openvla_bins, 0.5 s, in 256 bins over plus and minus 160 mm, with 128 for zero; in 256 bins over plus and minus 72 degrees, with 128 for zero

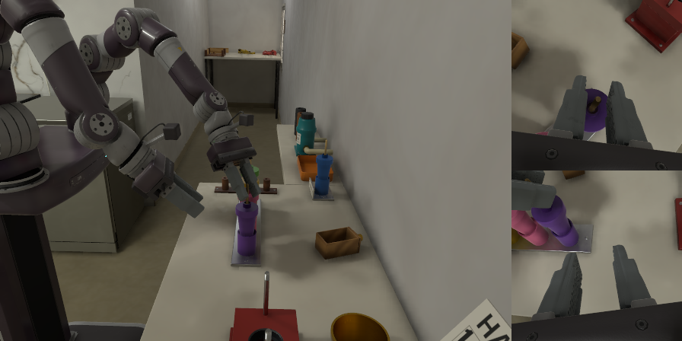R -119 65 712, 68 61 40, 19 38 -91, 34. L -15 48 796, 41 88 -26, -81 21 -55, 23. Base. Camera 519, 2 -92 -39

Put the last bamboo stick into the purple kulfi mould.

128 128 128 128 128 128 93 124 95 120 128 128 128 72 128 128 128
